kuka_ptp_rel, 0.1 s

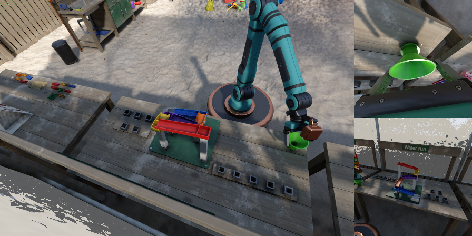R joints -37 -11 133 0 22 0, 503 327 58, 46 34 -82, -60 80 0, 110. Camera 1101 -25 893, -50 -31 -81, -40 91 -11

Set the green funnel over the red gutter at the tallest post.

GRIP(96.5)
